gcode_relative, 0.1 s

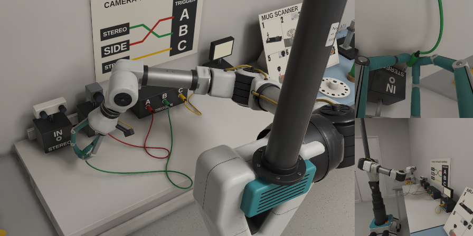R 570 169 60, 27 37 -89, -39 89 25, 6, tips 0 -13 198, 3 7 196, -4 7 196. Camera -354 414 995, 65 -41 -64, -48 -88 7

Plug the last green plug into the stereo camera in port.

G91 G1 X10.1 Y5.4 Z-2.3 A0.0 B-0.1 C-3.8 S46.0
